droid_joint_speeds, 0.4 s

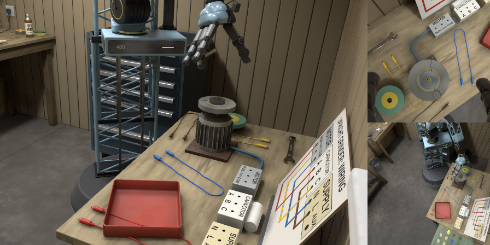R joints -25 13 -5 123 0 20 95, 641 208 321, 38 12 -92, 26 -97 -2, 152, tips 0 -91 176, 30 121 160, 0 88 178, -30 121 160. Torso joints 563. Base. Camera 1642 -234 575, -87 28 -40, 28 96 7

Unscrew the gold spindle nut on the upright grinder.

[-0.28, 0.11, -0.27, -0.06, -0.08, 0.11, 0.68, 0.17, 0.000, 0.030, -0.001, 0.000, 0.000, 0.000, 0.000, -0.034, -0.002, 0.000, 0.000, 0.000, 0.000, 0.000, 0.000, 0.000]
